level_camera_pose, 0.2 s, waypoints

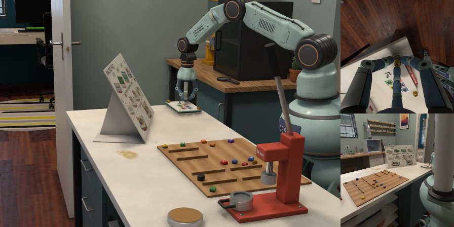R 89 554 2315, 0 100 0, 81 0 -59, 19, tips 0 -17 146, 14 8 147, -16 9 146. Base. Camera 590, 1 26 96, 100 -2 0
R522638829500600500581500441019t500500500i500500500m500500500 B500500500

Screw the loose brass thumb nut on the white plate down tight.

R522636829501600500581499442021t500499500i502501500m500501500
